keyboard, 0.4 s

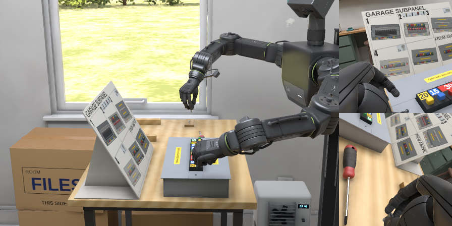R 81 511 1876, 0 100 0, -64 0 -77, 2, tips 13 31 104, 20 46 105, 5 45 105, -8 34 52, -17 34 47. L 89 502 1258, -10 80 59, 98 17 -6, 15, tips 12 -20 104, 13 -58 105, 5 -37 62, -8 -34 56, -18 -33 50. Base. Camera 619, 0 27 96, 100 1 0

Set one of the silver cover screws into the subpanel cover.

R> d3 s93 q7 x2
